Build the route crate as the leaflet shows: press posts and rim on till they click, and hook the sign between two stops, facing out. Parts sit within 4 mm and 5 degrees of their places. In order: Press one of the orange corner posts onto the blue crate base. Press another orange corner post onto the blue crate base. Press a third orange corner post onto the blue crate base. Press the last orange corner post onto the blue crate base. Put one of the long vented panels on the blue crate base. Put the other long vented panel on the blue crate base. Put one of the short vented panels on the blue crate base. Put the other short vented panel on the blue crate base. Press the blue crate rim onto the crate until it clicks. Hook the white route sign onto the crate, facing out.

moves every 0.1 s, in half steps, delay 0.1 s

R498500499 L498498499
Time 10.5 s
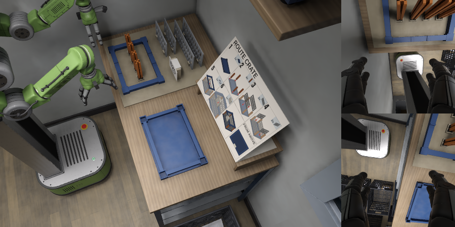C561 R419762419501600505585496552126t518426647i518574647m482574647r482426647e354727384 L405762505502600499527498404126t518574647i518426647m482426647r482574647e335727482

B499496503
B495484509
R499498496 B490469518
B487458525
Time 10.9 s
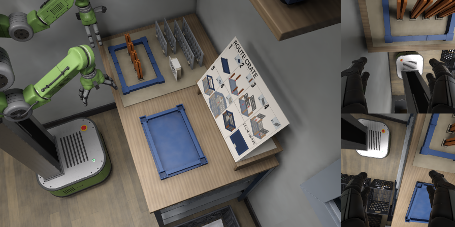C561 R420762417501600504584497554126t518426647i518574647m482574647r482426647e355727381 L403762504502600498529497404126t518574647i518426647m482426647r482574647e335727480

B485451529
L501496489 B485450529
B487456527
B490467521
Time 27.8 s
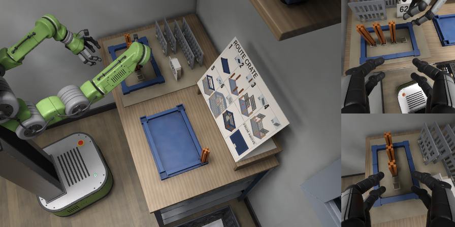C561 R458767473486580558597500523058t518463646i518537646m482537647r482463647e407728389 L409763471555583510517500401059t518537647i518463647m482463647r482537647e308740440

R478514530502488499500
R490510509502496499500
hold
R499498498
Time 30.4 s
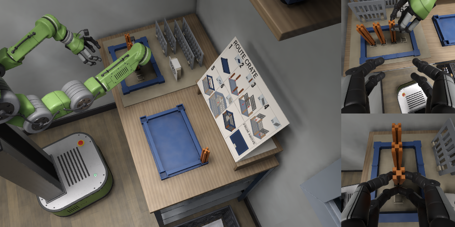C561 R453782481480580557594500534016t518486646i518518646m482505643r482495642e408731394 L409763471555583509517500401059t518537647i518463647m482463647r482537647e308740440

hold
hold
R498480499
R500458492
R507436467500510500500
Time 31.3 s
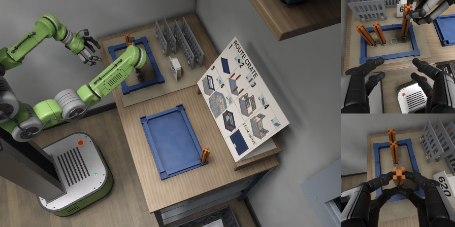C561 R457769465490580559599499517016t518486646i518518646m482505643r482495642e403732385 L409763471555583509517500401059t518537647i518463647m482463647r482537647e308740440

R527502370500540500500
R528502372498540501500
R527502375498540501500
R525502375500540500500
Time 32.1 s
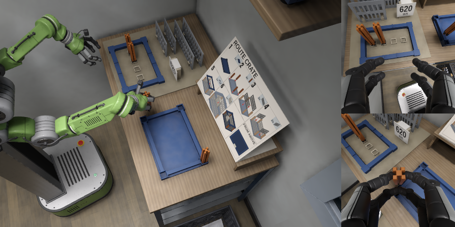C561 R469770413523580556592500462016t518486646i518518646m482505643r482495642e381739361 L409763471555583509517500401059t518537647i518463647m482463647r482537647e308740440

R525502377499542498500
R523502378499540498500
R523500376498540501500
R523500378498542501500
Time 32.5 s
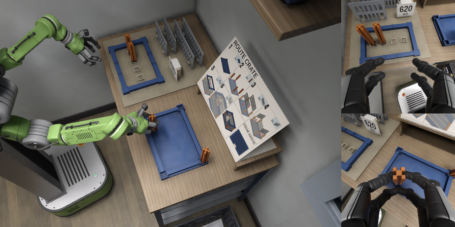C561 R476770383540579545575500433016t518486646i518518646m482505643r482495642e376739358 L409763471555583509517500401059t518537647i518463647m482463647r482537647e308740440

R521502378498542499500
R519502379498542499500
R518502382498540499500
R515510393499536498500
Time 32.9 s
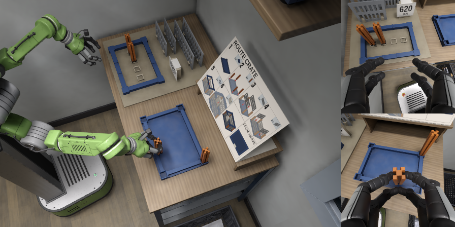C561 R481771357552580531551500414016t518486646i518518646m482505643r482495642e376739357 L409763471555583509517500401059t518537647i518463647m482463647r482537647e308740440

R510518411500532500500
R506524444498522501500
R502524472498510499500
R499516490
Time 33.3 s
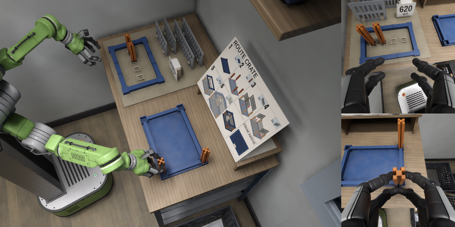C561 R483775341557580521535500406016t518486646i518518646m482505643r482495642e377740355 L409763471555583509517500401059t518537647i518463647m482463647r482537647e308740440

hold
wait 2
R498498501
hold
R497498503
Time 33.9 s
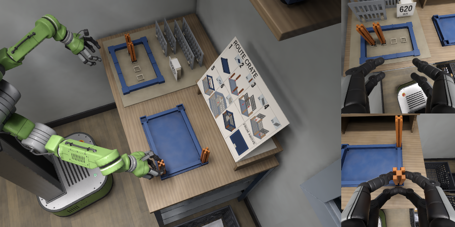C561 R483776340557580520534500406016t518486646i518518646m482505643r482495642e377741355 L409763471555583509517500401059t518537647i518463647m482463647r482537647e308740440

hold
hold
hold
R503502495498502501500
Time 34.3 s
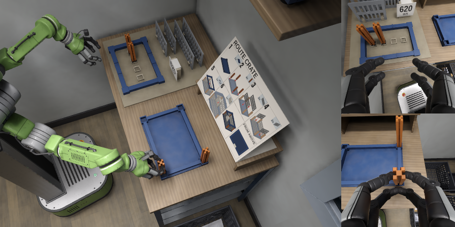C561 R483776340557580520534500406016t518486646i518518646m482505643r482495642e377741355 L409763471555583509517500401059t518537647i518463647m482463647r482537647e308740440

R508506493496504499500
R505512496
R499514498t500529484i500457473
R499518498
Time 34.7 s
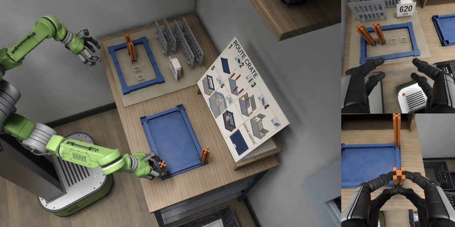C561 R484779339558580518532498405016t518486646i518518646m482505643r482495642e377741355 L409763471555583509517500401059t518537647i518463647m482463647r482537647e308740440

R498522499
R498526501
R498526501
R496530501
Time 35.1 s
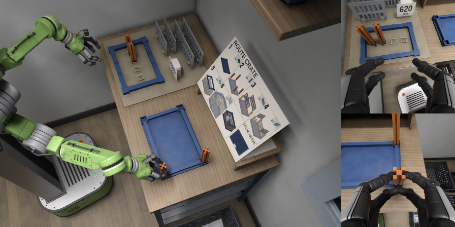C561 R485782339559579518532497405016t518486646i518518646m482505643r482495642e377743355 L409763471555583509517500401059t518537647i518463647m482463647r482537647e308740440

R494536502
R496536501
R498532501
R498518501
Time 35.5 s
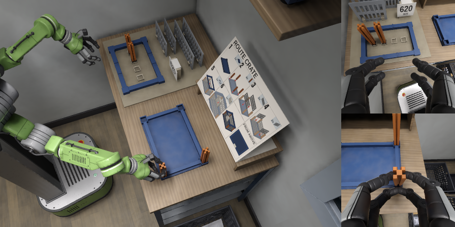C561 R484783339560578518532496405016t519486645i518518646m482505643r482495642e376743355 L408763472556583509517500401059t518537647i518463647m482463647r482537647e308740440

R498502501
R498490501
R498482501
R498482501t500530483i500458474
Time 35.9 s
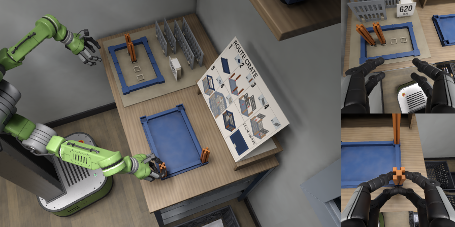C561 R484782339558580518532498405016t518486646i518518646m482505643r482495642e376743355 L409763471555583510517500401059t518537647i518463647m482463647r482537647e308740440

hold
hold
hold
hold
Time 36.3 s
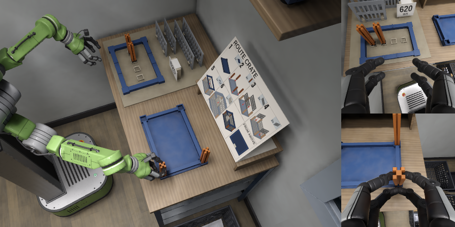C561 R484781339557580518532498405016t518486646i518518646m482505643r482495642e377742355 L409763471555583509517500401059t518537647i518463647m482463647r482537647e308740440

R498502499t500523488i500467483m500476485r500524485
R498508499t500508497i500488496m500491496r500509496
R498506501t500499500i500500501m500501500r500499500
R496500501t500499500i500501500
Rt500498500m500501500r500499500
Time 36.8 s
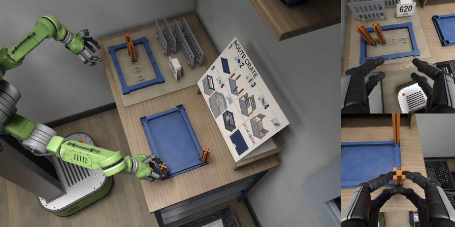C561 R485782339558580518532498405019t518485646i518519647m482506643r482494643e377742355 L409763471555583510517500401059t518537647i518463647m482463647r482537647e308740440

R499496502t500498500i500501499m500501500r500499500
R498480501t500495500i500504499m500507501r500493501
R497456505500498500500t500489500i500511499m500517502r500483502
R495432525500492500500t500484500i500517499m500523502r500477502
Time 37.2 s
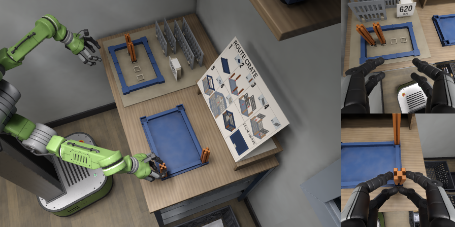C561 R485780339558580518532498405025t518481646i518523647m482509644r482491644e377742355 L409763471555583509517500401059t518537647i518463647m482463647r482537647e308740440

R494422550500486500500t500485500i500515500m500522502r500478502
R492448584500476500500i500507500m500515501
R488482612501466502500i500501501r500492501
R486498624502462501500
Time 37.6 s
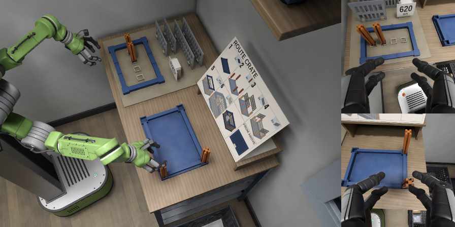C561 R484767350556580523542497409058t518464646i518538646m482533646r482467646e377738356 L409763471555583510517500401059t518537647i518463647m482463647r482537647e308740440

R484498626502462501500
R480500625502462501500i500499500
R477500624502462501500
R473500623502462499500e507504510
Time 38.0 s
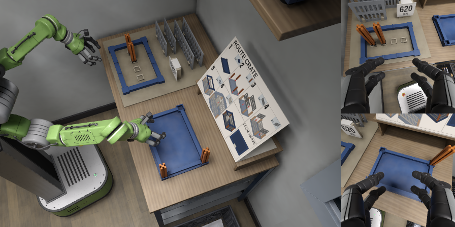C561 R481767374548580536562498422058t518463646i518538647m482536646r482464647e377737358 L409763471555583510517500401059t518537647i518463647m482463647r482537647e308740440

R469500624502462499500e512504511
R467500625502462501500e519500515
R467498625502462501500e526496517
R467500625502462501500e530496522
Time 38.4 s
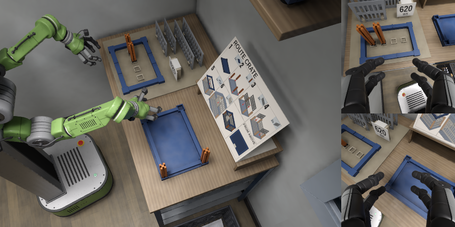C561 R474767405534580549583498445058t518463646i518537647m482536646r482463647e380738361 L409763471555583510517500401059t518537647i518463647m482463647r482537647e308740440

R468500627502462501500e536498529 Le500498500
R465500626502462501500
R465500624502462499500
R463500626502462499500
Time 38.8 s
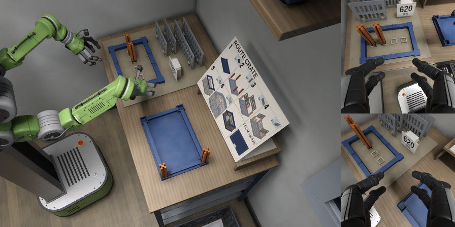C561 R467767432519580557595499470058t518463646i518537647m482536646r482463647e387737367 L409763471555583510517500401059t518537647i518463647m482463647r482537647e308740440

R463498626502462501500
R463498626502462501500
R463498626502462499500
R463498626502462499500
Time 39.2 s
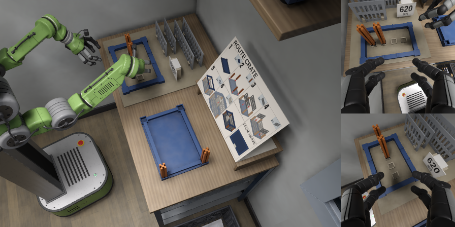C561 R459767460501580560600500498058t518463646i518537647m482536646r482463647e396733378 L409763471555583510517500401059t518537647i518463647m482463647r482537647e308740440

R462498622502464501500
R465502611502468501500
R470506595502472499500
R479512563502482499500
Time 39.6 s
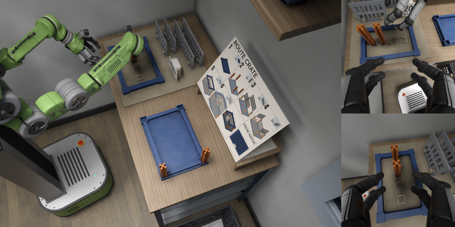C561 R450767486484579559597501525058t518463646i518537647m482536646r482463647e406725395 L409763471555583510517500401059t518537647i518463647m482463647r482537647e308740440

R489514533502490499500
R495510512
hold
hold
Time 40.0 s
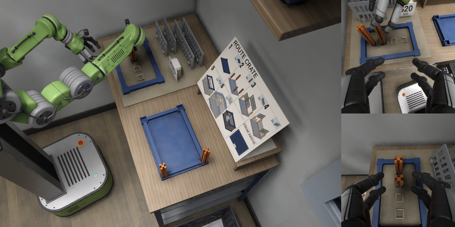C561 R448770496479579557594500534058t518463646i518537647m482536646r482463647e409722403 L409763472555583509517500401059t518537647i518463647m482463647r482537647e308740440

hold
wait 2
R499500498
R499500496
hold
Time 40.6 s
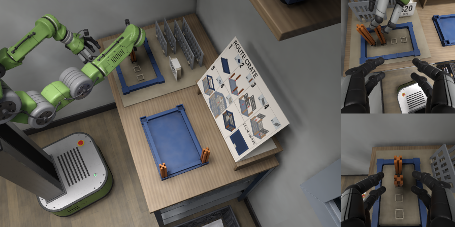C561 R448770496479579557594500534058t518463646i518537647m482536646r482463647e409722403 L409763472555583509517500401059t518537647i518463647m482463647r482537647e308740440

hold
hold
R501516498502500499500t500505500i500494500m500495500r500506500e502496499 Le500488500
R503534495502498499500t500511500i500489500m500489500r500511500e504502499
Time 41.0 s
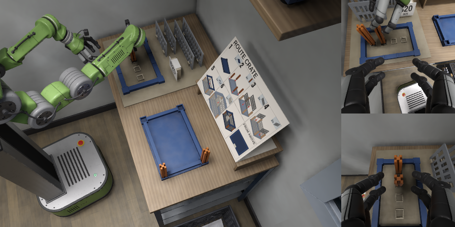C561 R448771496479579558594500534058t518463646i518537647m482536646r482464647e409722403 L409763471555583509517500401059t518537647i518463647m482463647r482537647e308740440

R500544494t500512500i500488500m500488500r500512500
R499544496t500512500i500488500m500488500r500512500
R499532498t500512500i500487500m500488500r500513500
R499522498t500512500i500487500m500488500r500513500
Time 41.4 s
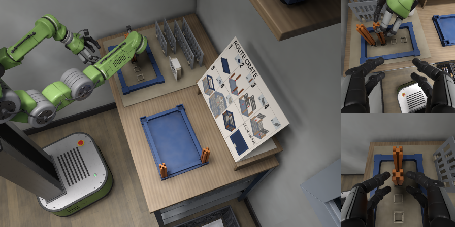C561 R448780495478579558594500535029t518478646i518523647m482523646r482477647e409723403 L409763471555583509517500401059t518537647i518463647m482463647r482537647e307739440

R499510498t500503500i500497499m500498500r500502499
Rt500508496i500486494m500488495r500512494
R497504497t500519490i500470484m500474486r500526485
Rt500529483i500458474m500463476r500537476
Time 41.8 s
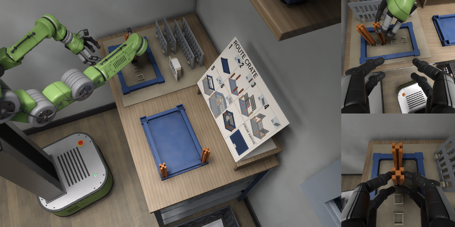C561 R448782495479579558594500535018t518483646i518518646m482511644r482490644e409724403 L409763471555583509517500401059t518537647i518463647m482463647r482537647e307739440

Rm500473482r500527482
Rt500529485i500459475m500472482r500527483
Rt500528485
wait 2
R499478498
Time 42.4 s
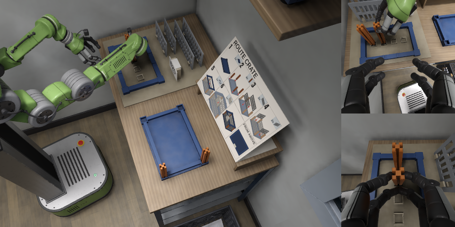C561 R448782495479579558594500535016t518485645i518517646m482505642r482496641e409724403 L409763471555583509517500401059t518537647i518463647m482463647r482537647e307739440

R502456493500502500500
R517436474500516500500
R532434446500532500500
R547456423500544500500
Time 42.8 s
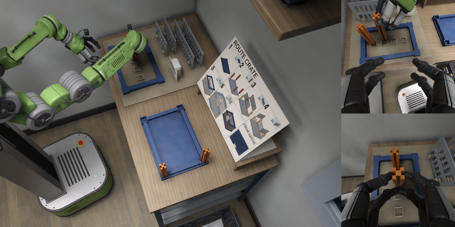C561 R451773492484579559596500527016t518485645i518517646m482505642r482496641e408724400 L409763472555583509517500401059t518537647i518463647m482463647r482537647e307739440

R556484410500550500500
R562500408500554500500
R564502409500556500500
R565502411500556500500
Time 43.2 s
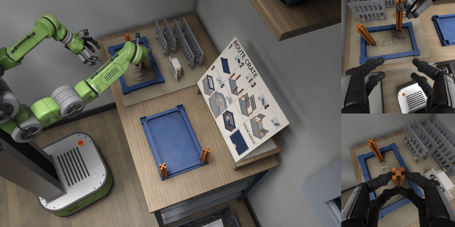C561 R462769475504579562600499495016t518485645i518517646m482505642r482496641e402729387 L409763471555583509517500401059t518537647i518463647m482463647r482537647e307739440

R564502414500556500500
R564502414499558498500
R564502414499558498500
R565502413499556498500
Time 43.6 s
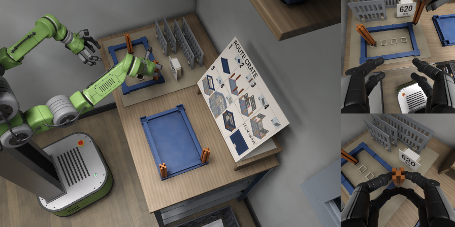C561 R477770457528579555589500454016t518485645i518517646m482505642r482496641e397732378 L409763471555583509517500401059t518537647i518463647m482463647r482537647e307739440

R566502415499556498500
R567502417499558498500
R565502419500556500500
R561508427500550500500
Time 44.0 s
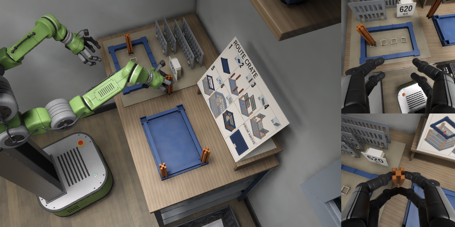C561 R494771436550579536558500419016t518485645i518517646m482505642r482496641e396732375 L409763471555583509517500401059t518537647i518463647m482463647r482537647e307739440

R552516436499544498500
R533524458498530499500
R515526481498514499500
R504516493499506498500
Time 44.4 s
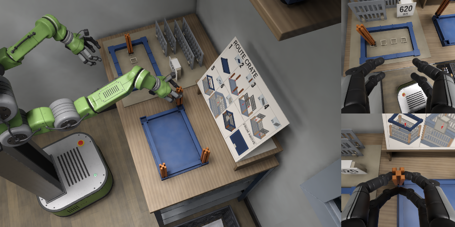C561 R504775424557579521535500406016t518485645i518517646m482505642r482496641e399732375 L409763471555583509517500401059t518537647i518463647m482463647r482537647e307739440

hold
hold
hold
hold
hold
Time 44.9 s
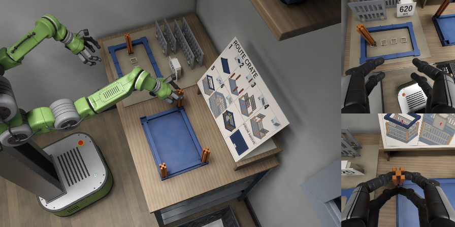C561 R504777424558579521534500406016t518485645i518517646m482505642r482496641e399733375 L409763471555583509517500401059t518537647i518463647m482463647r482537647e307739440

R501502498499500498500
R505506494498502499500
R503510495
R499514498
R498518499
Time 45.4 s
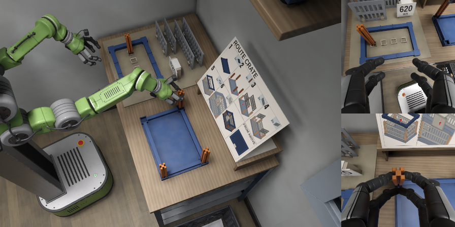C561 R505778423559579519533498406016t518485645i518517646m482505642r482496641e400733375 L409763471555583509517500401059t518537647i518463647m482463647r482537647e307739440

R498522499
R498526499
R498526499
R497532497
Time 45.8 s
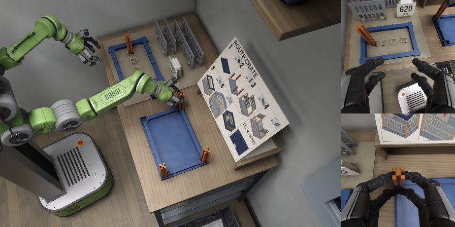C561 R505782423559578519533498406016t518485645i518517646m482505642r482496641e400734375 L409763471555583509517500401059t518537647i518463647m482463647r482537647e307739440

R497538497
R497536497
R499534498
R499520498
